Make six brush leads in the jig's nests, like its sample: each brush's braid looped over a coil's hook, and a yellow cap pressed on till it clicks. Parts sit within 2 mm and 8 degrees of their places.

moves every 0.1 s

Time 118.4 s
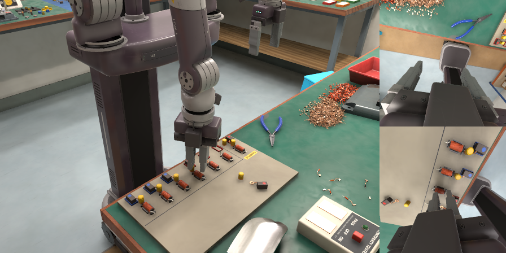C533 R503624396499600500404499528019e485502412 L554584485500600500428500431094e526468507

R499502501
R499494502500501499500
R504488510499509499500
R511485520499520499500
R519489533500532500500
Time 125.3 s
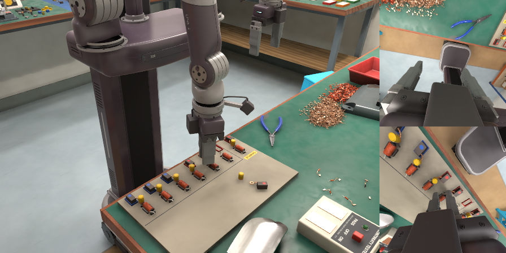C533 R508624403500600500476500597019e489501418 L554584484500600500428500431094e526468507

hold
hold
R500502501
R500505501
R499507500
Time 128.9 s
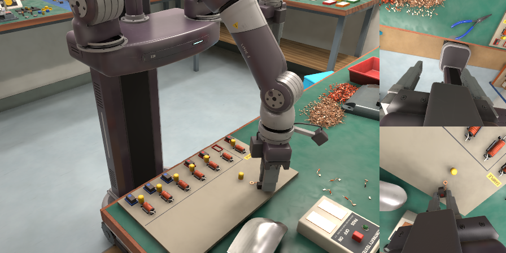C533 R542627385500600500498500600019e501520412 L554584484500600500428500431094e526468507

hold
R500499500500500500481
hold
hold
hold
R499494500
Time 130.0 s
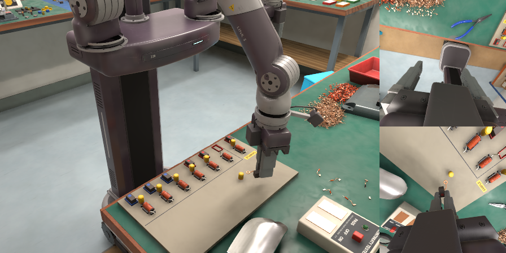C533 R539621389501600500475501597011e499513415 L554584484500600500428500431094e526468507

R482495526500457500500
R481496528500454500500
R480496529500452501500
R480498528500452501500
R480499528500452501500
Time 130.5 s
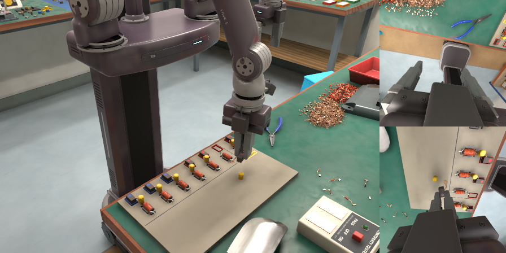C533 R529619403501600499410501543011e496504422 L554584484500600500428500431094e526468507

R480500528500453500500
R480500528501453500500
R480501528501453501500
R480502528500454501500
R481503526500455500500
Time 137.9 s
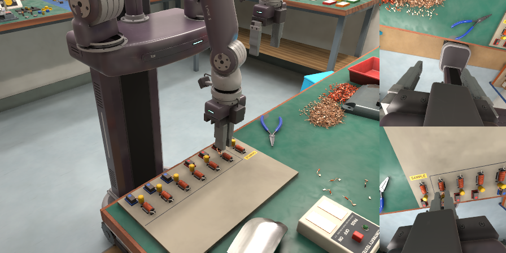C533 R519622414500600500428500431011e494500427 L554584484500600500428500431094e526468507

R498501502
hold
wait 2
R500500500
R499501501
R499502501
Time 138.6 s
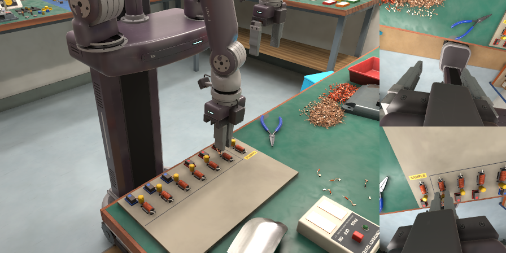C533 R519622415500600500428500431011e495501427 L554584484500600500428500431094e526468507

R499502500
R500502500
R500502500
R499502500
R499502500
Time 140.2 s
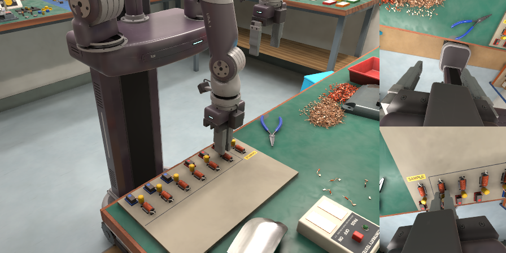C533 R519625415500600500428500431011e496503426 L554584484500600500428500431094e526468507

R499499500500500500510
R499499500500500500508
hold
hold
R499497501
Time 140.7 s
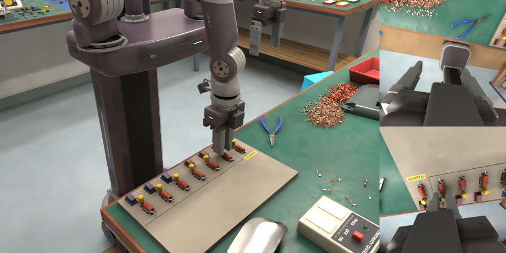C533 R519625415500600500428500431019e496503426 L554584484500600500428500431094e526468507

R499492501
R497491499
R492495495
R490500494
R493503497
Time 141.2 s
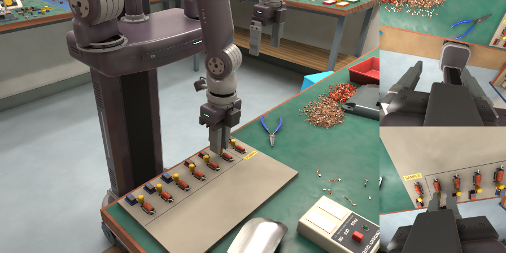C533 R516623413500600500428500431019e494501425 L554584484500600500428500431094e526468507

R497503499
hold
hold
hold
R499502501
R499505501
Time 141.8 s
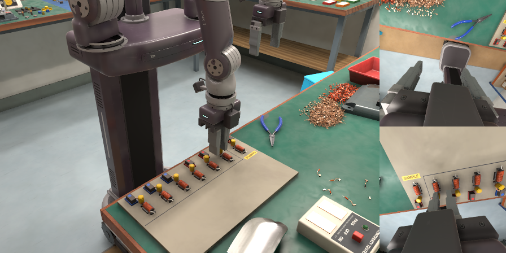C533 R516624413500600500428500431019e494502425 L554584484500600500428500431094e526468507

R499507501
R499509500
R499510500
R499511500
hold
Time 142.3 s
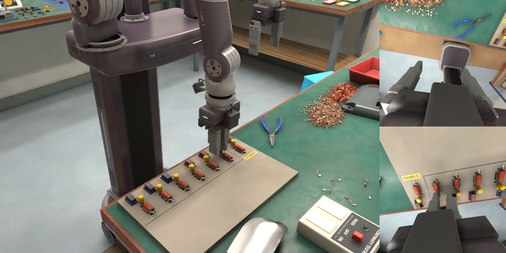C533 R516624413501600500428501431019e494502424 L554584484500600500428500431094e526468507

hold
hold
hold
hold
R499501500
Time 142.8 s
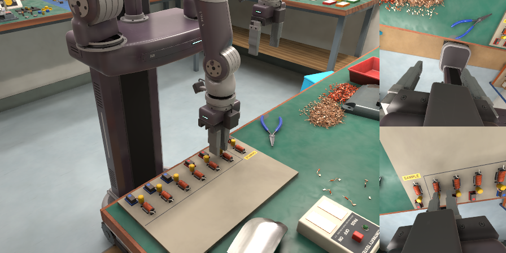C533 R516624413501600501428501431019e494502424 L554584484500600500428500431094e526468507

R499492500
R499484500
R499481500499500500500
R499487501
hold
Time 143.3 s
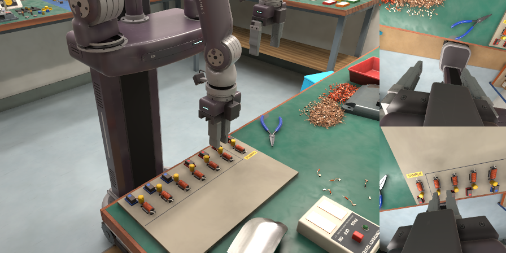C533 R516618413500600499428500431019e491497427 L554584484500600500428500431094e526468507

hold
hold
hold
R497487497500500500540
R494474494500500500540
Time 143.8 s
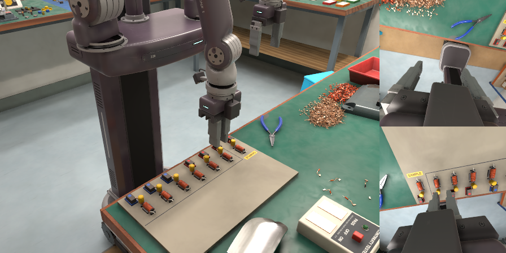C533 R516616412500600500428500431027e490496427 L554584484500600500428500431094e526468507

R492464490500500500533
R490460488
R489460486
R490464487
R492471489
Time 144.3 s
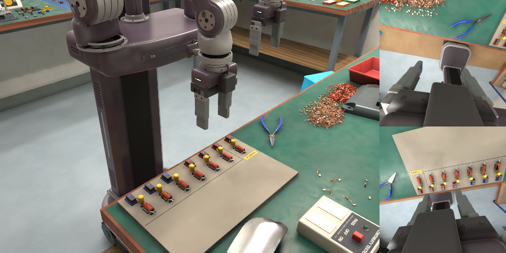C533 R511597406501600500428500431060e478482429 L554584484500600500428500431094e526468507

R494479492
R496490496
R498496499
hold
hold
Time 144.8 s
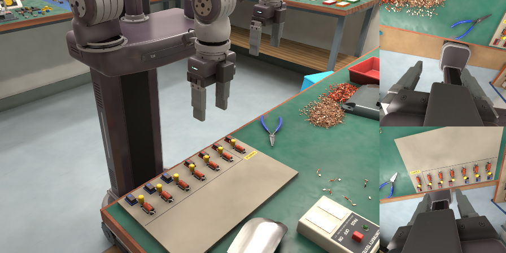C533 R510591404500600500428500431060e475480430 L554584484500600500428500431094e526468507

hold
hold
hold
hold
hold
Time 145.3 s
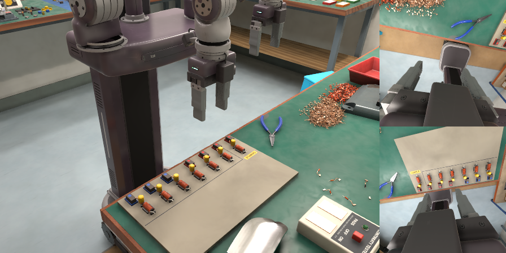C533 R510591404500600500428500431060e475480430 L554584484500600500428500431094e526468507

done
